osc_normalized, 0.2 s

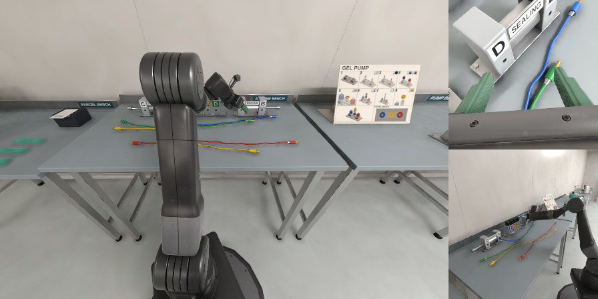R 552 -464 78, 22 -70 -68, -95 -30 0, 77. Base. Camera -93 -40 416, 69 -35 -63, -45 -89 0

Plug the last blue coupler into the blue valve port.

[-0.146, -0.256, -0.005, -0.010, -0.008, -0.122, -0.43, 0.000, 0.000, 0.000]
